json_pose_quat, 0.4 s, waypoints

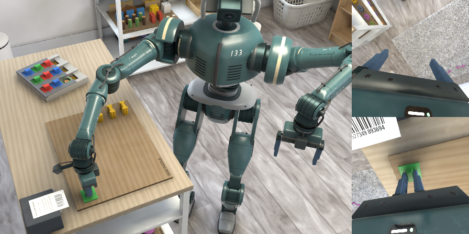R 628 -325 885, 0 -1 -100, -74 -67 0, 16. L 441 327 1086, 0 0 -100, 0 100 0, 110. Base. Camera 1443 208 2092, -71 -20 -67, -29 96 2
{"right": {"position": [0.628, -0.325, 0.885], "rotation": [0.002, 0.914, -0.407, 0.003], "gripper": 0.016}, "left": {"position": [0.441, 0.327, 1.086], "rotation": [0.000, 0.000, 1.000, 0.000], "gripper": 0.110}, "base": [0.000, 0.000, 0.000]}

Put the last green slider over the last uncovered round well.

{"right": {"position": [0.626, -0.326, 0.901], "rotation": [0.002, 0.914, -0.406, 0.003], "gripper": 0.010}}
